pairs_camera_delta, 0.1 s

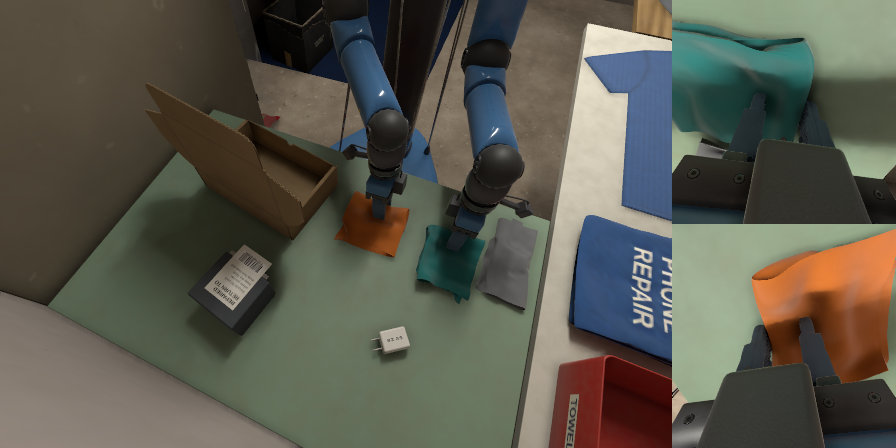R 110 -39 794, 7 60 80, -42 74 -52, 32. L 270 30 754, -3 57 82, 40 -74 54, 36. Base. Camera 702, -2 -47 -88

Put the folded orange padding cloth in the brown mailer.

R: position x=-3 y=+7 z=-3 rotation rx=+1.0 ry=+0.3 rz=-0.7 grip=-32 | L: position x=-4 y=+8 z=-3 rotation rx=+1.0 ry=+0.7 rz=+0.2 grip=-36 | base forward=+0 left=+0 turn_left=+0.0
